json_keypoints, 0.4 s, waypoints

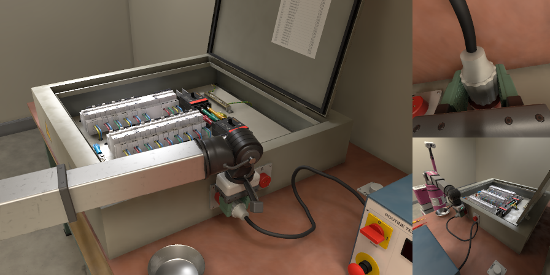R 938 -172 45, 0 12 -99, -100 1 0, 42. Camera 473 -791 694, 45 73 -51, 85 -52 0
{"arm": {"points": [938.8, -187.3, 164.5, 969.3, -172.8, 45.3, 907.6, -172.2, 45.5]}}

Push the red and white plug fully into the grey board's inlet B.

{"arm": {"points": [938.6, -188.3, 163.4, 976.9, -172.4, 44.5, 900.3, -171.6, 44.6]}}
